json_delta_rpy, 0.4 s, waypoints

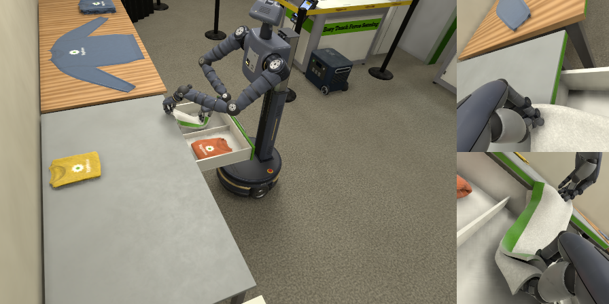R 405 -55 705, 36 0 -93, 93 -1 36, 5, tips 15 32 126, 22 52 126, 4 52 126, -13 49 122, -28 49 109. L 618 -68 822, 0 -1 -100, -63 78 0, 0, tips 14 -54 120, 22 -46 124, 4 -51 125, -12 -47 122, -27 -49 109. Base. Camera 1016 1498 2026, -34 -63 -69, -91 40 8

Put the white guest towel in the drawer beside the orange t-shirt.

{"right": {"position": {"x": -24.0, "y": -2.9, "z": -6.9}, "rotation": {"roll": -0.2, "pitch": 4.9, "yaw": 0.0}, "grip": 0.00, "thumb": {"thumb_x": 2.6, "thumb_y": 29.5, "thumb_z": -11.2}, "index": {"index_x": -2.7, "index_y": -15.8, "index_z": -6.7}, "middle": {"middle_x": 0.5, "middle_y": -7.1, "middle_z": -4.0}, "ring": {"ring_x": 0.3, "ring_y": -0.7, "ring_z": -0.6}, "little": {"little_x": 0.1, "little_y": 0.8, "little_z": 0.0}}, "left": {"position": {"x": 1.4, "y": 0.1, "z": -1.1}, "rotation": {"roll": 0.0, "pitch": -0.1, "yaw": 0.0}, "thumb": {"thumb_x": 4.7, "thumb_y": -19.6, "thumb_z": -11.6}, "index": {"index_x": -3.5, "index_y": 12.9, "index_z": -6.2}, "middle": {"middle_x": 0.8, "middle_y": 8.3, "middle_z": -4.3}, "ring": {"ring_x": -0.1, "ring_y": -0.2, "ring_z": 0.1}, "little": {"little_x": -0.1, "little_y": 0.1, "little_z": 0.0}}}
